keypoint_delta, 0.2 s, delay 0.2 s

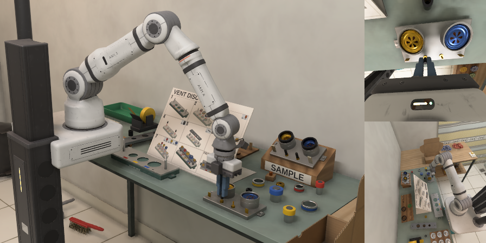R 141 689 1409, 0 100 1, 70 1 -71, 9. Base. Camera 740, 0 30 95, 100 -2 0

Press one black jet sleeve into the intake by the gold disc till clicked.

R500509500506500494494500506 B500500500
